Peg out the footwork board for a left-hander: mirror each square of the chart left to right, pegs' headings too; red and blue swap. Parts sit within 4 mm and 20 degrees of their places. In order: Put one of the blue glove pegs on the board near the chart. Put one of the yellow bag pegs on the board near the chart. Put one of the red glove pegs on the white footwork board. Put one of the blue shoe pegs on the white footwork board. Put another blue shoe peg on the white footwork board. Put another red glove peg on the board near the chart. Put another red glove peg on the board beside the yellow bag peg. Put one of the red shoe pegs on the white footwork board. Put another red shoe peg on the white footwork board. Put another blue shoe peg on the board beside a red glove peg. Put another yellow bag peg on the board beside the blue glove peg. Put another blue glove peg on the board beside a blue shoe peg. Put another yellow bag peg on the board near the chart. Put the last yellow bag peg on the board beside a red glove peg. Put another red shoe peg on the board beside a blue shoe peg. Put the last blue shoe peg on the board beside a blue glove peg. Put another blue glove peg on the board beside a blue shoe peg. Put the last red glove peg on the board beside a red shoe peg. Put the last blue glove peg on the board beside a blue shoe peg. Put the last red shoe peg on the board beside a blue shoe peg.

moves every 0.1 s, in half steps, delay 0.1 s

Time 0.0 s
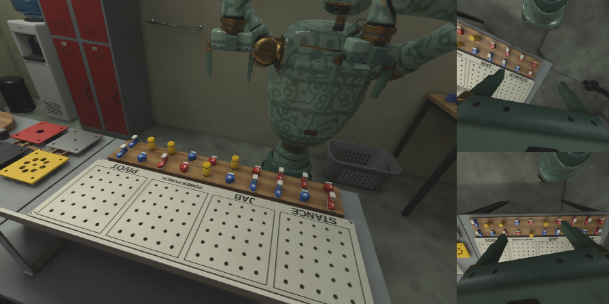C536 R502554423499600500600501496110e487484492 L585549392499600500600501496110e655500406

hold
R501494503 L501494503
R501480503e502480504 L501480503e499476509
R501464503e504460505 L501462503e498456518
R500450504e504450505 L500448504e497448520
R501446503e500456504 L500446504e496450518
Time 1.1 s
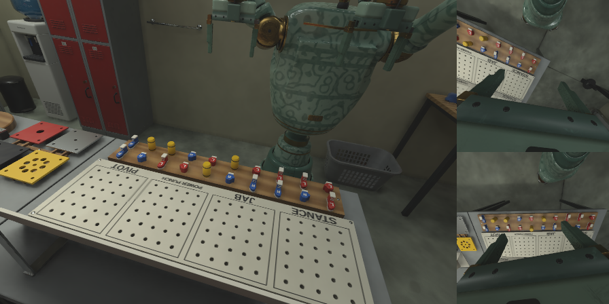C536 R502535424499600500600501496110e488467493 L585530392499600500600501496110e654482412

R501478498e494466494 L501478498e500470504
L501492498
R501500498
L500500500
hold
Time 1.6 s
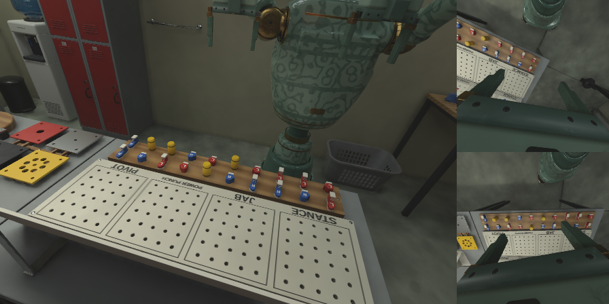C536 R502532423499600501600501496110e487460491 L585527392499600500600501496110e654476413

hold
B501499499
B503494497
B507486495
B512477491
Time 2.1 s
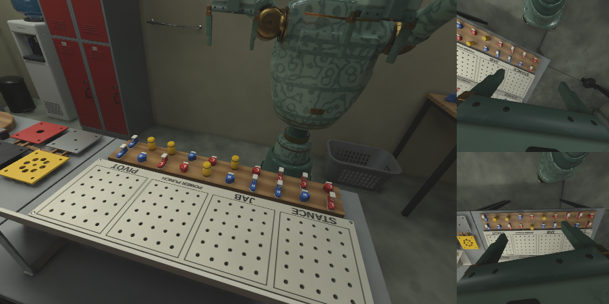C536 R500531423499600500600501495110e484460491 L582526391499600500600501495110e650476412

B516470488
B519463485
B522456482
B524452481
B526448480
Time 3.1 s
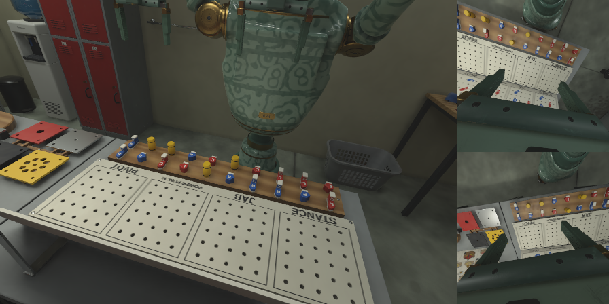C536 R437532417500600501598501481110e432460487 L514527374499600500598501481110e585476385

B523456483
B520462485
B516469487
B512477490
B508485494
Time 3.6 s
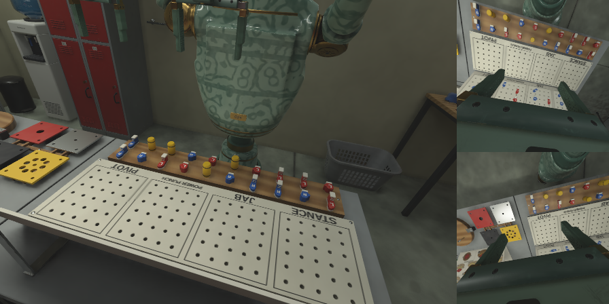C536 R413532417500600501597500476110e413460487 L487527369500600500597501476110e560476377

B503493498
hold
hold
hold
hold
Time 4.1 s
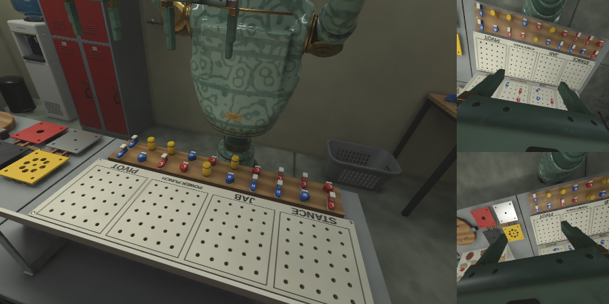C536 R412532417499600500597501475110e411460487 L486526369499600500597501476110e558476376

hold
L501500503
L499502506503496502500
L494504510505494503500e501502498
L487508513507490507500e501502498
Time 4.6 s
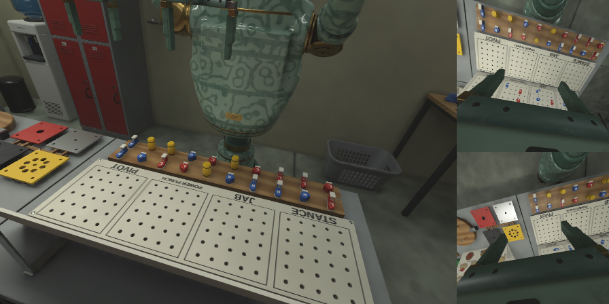C536 R412532417499600500597501475110e411460487 L485527370498600502597502477110e558476376

L484512518511486509500e503506495
L483514525517482510500e504508493
L477514530520476513500e502510492
L471514536524472515500e505512491
L468512541529466513500e506514490
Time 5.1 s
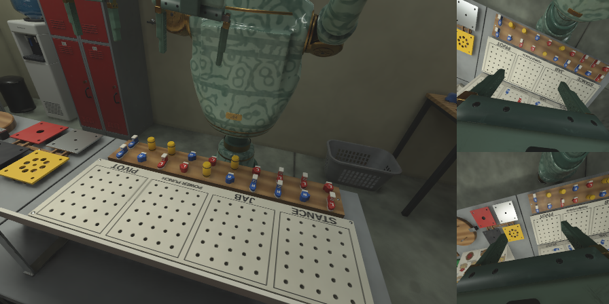C536 R412532417500600501597501475110e411460487 L480530376488598515599513495110e558478375

L465510546537460513500e506514490
L461506551541456513500e507516488
L456500553547450512500e508520486
L453492553554444507500e508522486
L452486548562438505500e511522486
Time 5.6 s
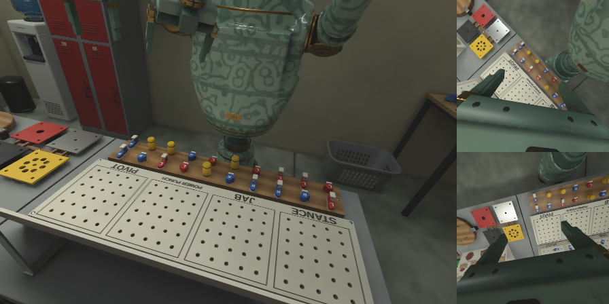C536 R412532417500600501597501475110e411460487 L468532391463583543587514547110e560483372

L449480541569434502500e511522486
L447474533576430495500e509526485
L447470521583426490500e509528485
L447470505589424484500e511528486
L451474489596422481500e514530485
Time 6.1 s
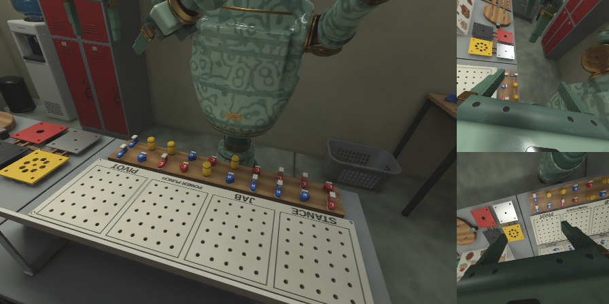C536 R412532417500600501597501475110e411460487 L453525398433549556538458582110e562489368

L454482472601422477500
L461494457606422473500
L469508443610420469500
L478526433611420468500
L491548427613422466500
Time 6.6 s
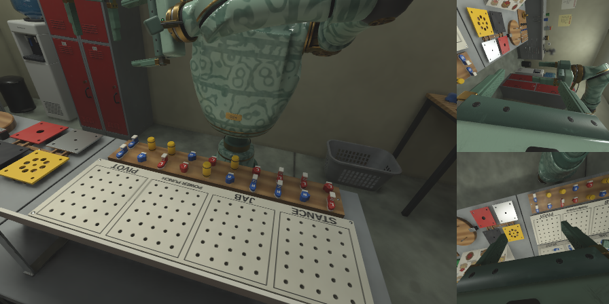C536 R412532417500600500597501475110e411460487 L444525387409525534481404521110e564495365

L504566425611420465500
L520584430606420464500e511530490
L535600439604420465500e510528492
L549610450599420465500
L562616463591420462500
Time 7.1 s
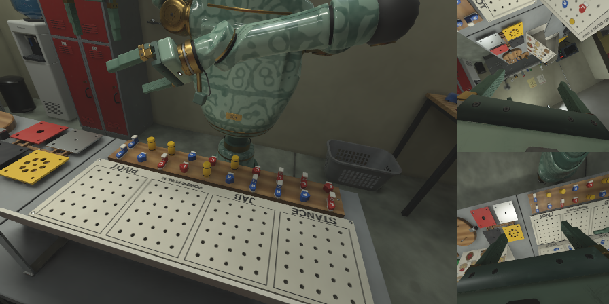C536 R412532417500600501597501475110e411460487 L450549367411544492486456411110e568505362

L574616479582422461500
L583614495575424462500
L592606507566426461500
L597596517557430460500e507518497
L596584526550434460500e507520497
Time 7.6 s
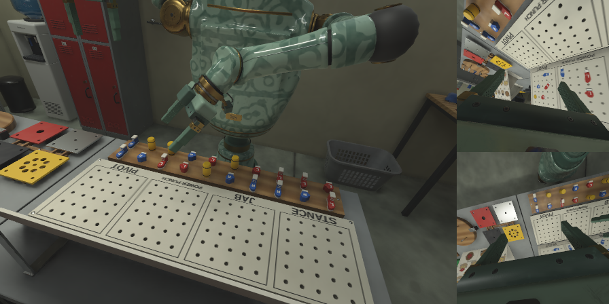C536 R412532417500600501597501475110e411460487 L473579367443580482549515414110e571511361

L595572533543440461500e504518498
L590560537536446461500e503514499
L585550538529452464500e503514499
L579538536524458468500e503512499
L571530534519464469500e501512498
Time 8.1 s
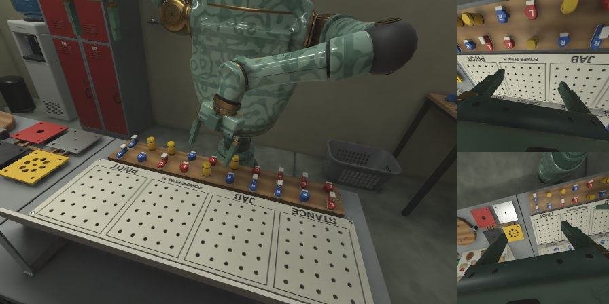C536 R412532417500600501597501475110e411460487 L496594376479597492588515454110e573516361

L559520527514470473500e500510500
L548514525511478479500e500506500
L539510521509484482500e500506500
L527506514506488487500e500506500
L515502507504492493500e500502500
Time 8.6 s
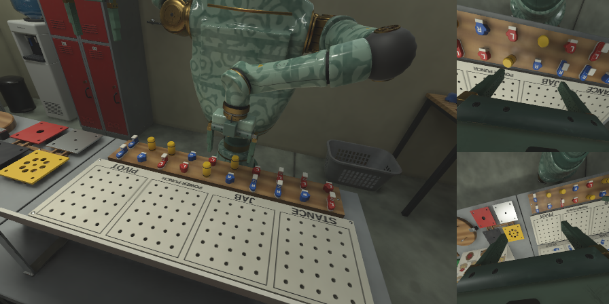C536 R412532417500600500597501475110e411460487 L508598382498600499596502473110e573518360

L507502504e500502500
L502500501501500498500e497500501
Le497500501
hold
hold
R499500502
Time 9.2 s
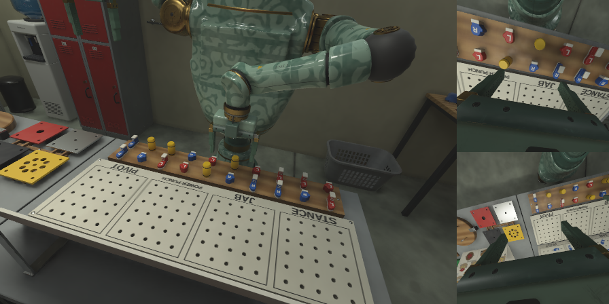C536 R412532417500600501597501475110e411460487 L509598382500600500597500475110e573518361

R492504505498504499500
R484510511497510498500e487518518
R474518519498514496500e477528526
R468528525497516493500e471538532
R467538527495520492500e465550537
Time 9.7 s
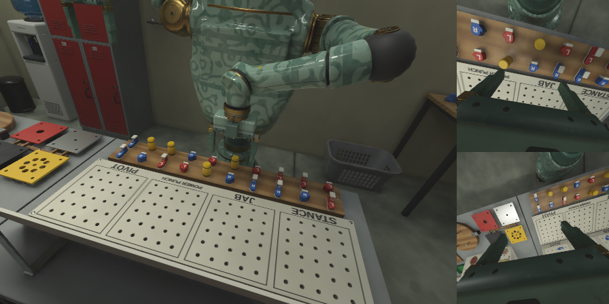C536 R406536420503600498594497466110e406466492 L509598382500600500597500475110e573518360

R469550528496522491500e461562537
R473564528498522487500e457572535
R484576523499522486500e454584528
R496586514499520486500e452592520
R513594506501514487500e453600508
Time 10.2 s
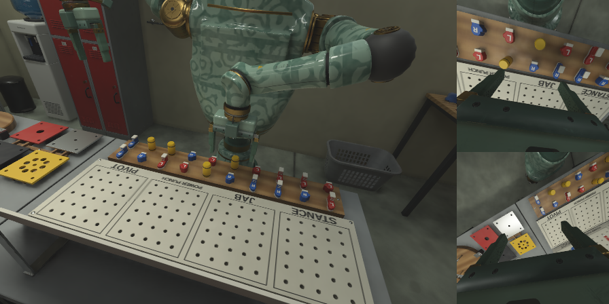C536 R401555426514599494584485448110e395487501 L509598382500600500597500475110e573518360

R528598496504508486500e453604492
R543596487506502487500e457602471 L502500501
R557590476505498491500e461596457
R565582470505492496500e466588441
R571572468503486499500e472576431
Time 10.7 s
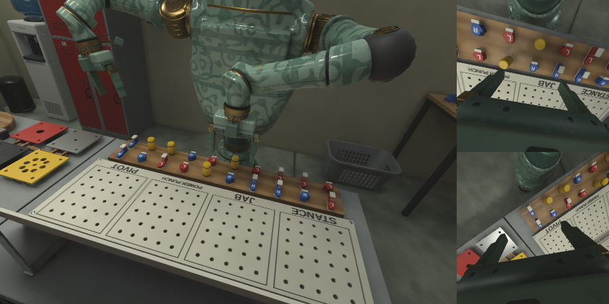C536 R413580422524597498582479447110e383513492 L509598382500600500597500475110e573518361

R571562468502484504500e478560425
R567552468502482508500e485548418 Le501498498
R559542473500482512500e490534417
R550532477498480515500e495518420
R542526481497482517500e499508425
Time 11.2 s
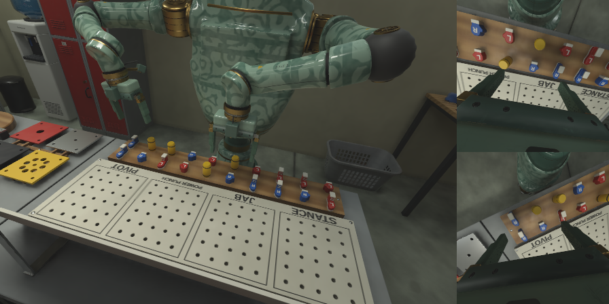C536 R430594414516599503591487461110e380525469 L509598382500600500597500475110e573518361

R529520483495484516500e504498432
R520514486496486514500e505490442
R515510491497488512500e506492452
R510506492495490511500e506492464
R505504496498494508500e503490476
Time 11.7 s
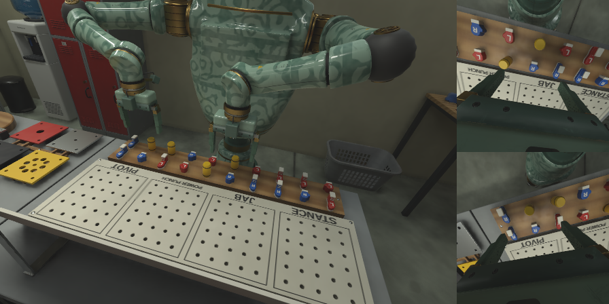C536 R435598410502600501596498474110e381524454 L509598382500600500597500475110e573518360

R503502499500496504500
R501500498499498502500
R500498500
hold
hold
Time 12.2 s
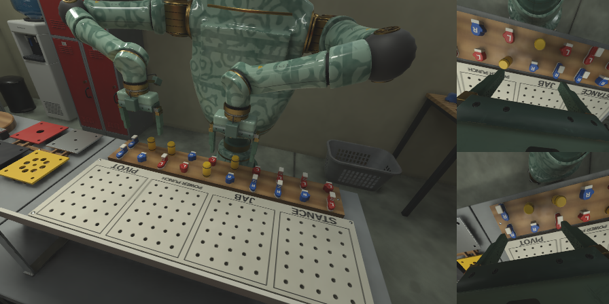C536 R435598409500600500597500475110e381523453 L509598382500600500597500475110e573518360

R504510512500500500460 L500518500500500500460
R507520523500500500460 L500536500498500499460
R508524533500500500460 L500550500498500499460
R510524537500500500471 L501554498499500502472
R508522529 L503548499
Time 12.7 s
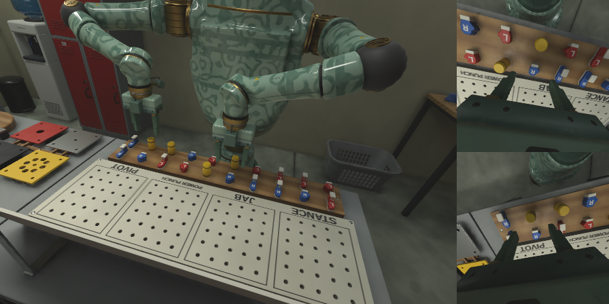C536 R437603415500600500597500475047e381525454 L509607382501600500597499475053e572523360

R506520518 L503534499
R504512509 L501518498
R501504503
hold
hold
R500518500 L503516499
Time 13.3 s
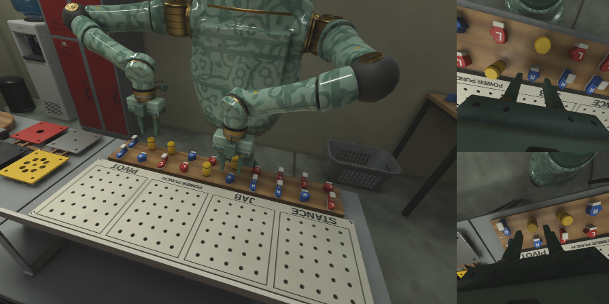C536 R438606418500600500597500475042e381527456 L509613382500600500597500475042e572529361

R497538501 L506532499
R497544501 L504538498
R500540500 L501532498500498500500
R500526500 L501520503
L500506500500500500500
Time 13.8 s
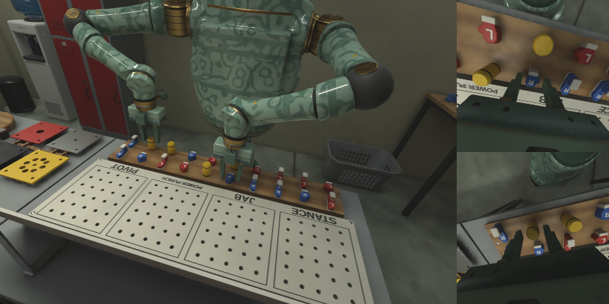C536 R437616418500600500597500475042e382532453 L510621381500600500597500476042e572535362

R500498500500502500500
hold
hold
R502500501500500500460 L502500501500500500460
R502500501500500500460 L501500503500500500460
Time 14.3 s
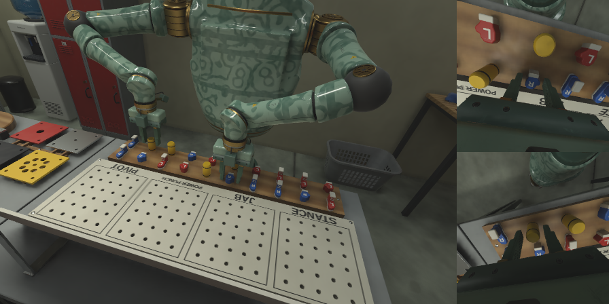C536 R437616418500600500597500474042e382532453 L510622381500600500597500475042e572535362

R500500500500500500466 L499500502500500500469
hold
hold
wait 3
R502496501 L502496501
R501482503 L502482501
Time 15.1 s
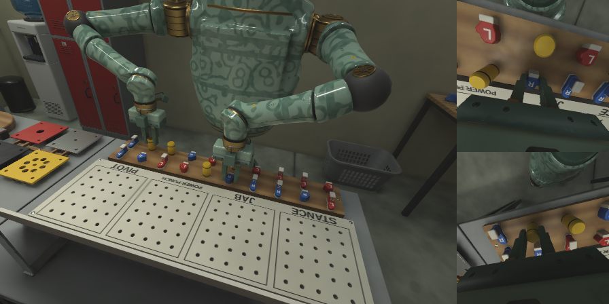C536 R437616418500600500597500474024e382532453 L510621381500600500597500475027e572535362

R498466499 L501468498
R498458485 L498466485
R496458465 L495472466
R492462432 L492480444
R490470409 L490486428
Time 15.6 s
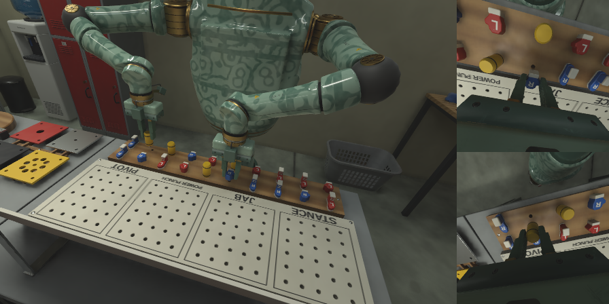C536 R436607412500600500597500474024e381528453 L509614376500600500597500475027e573530361

R490480398e515480437 L489488423
R489488395498498499500 L490490421
R488492394 L490494421
R488496394497500501500 L487498422
R488502394 L487500422
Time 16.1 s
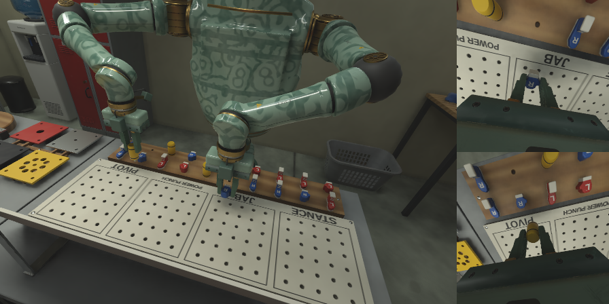C536 R433603381500600501597500475024e388525433 L506612353500600501597500475027e572530361

R488508394 L488502420
R488510394 L490504421
R488514397 L489506423
R489520404 L488508427
R489526415 L490512433
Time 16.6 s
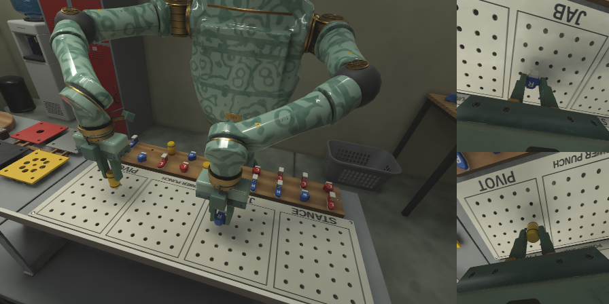C536 R430606353501600501597500475024e401529415 L503614332500600501597500475027e563535363

R491532438 L493516451497500501500
R494532464 L496518469
R498520485 L497512486
L499502497
hold
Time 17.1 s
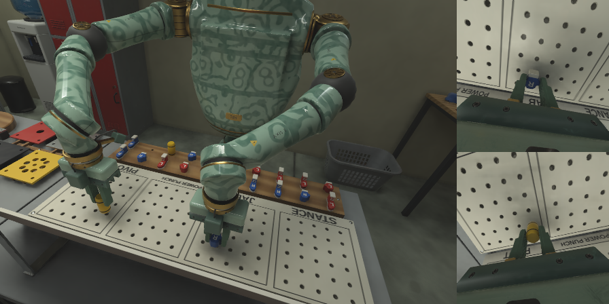C536 R429612343500600500597500475024e409534409 L502617324500600500597500475027e557539365

R499500502
hold
R499500502
R498502503 L502500501
R498506503 L504502500
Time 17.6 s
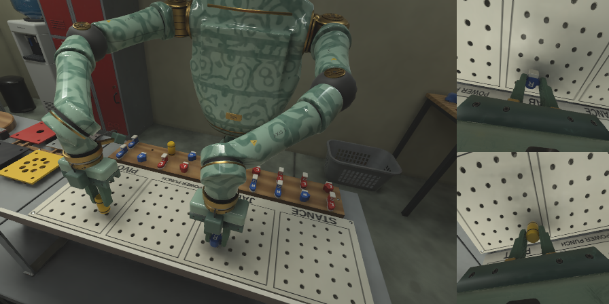C536 R429612344500600500597500475024e409534409 L502617324500600500597500475027e557539365

R499508502 L504506500
R502508501 L502508501
R501508503 L501510503
R499508502 L499510502
R500508500 L500510500
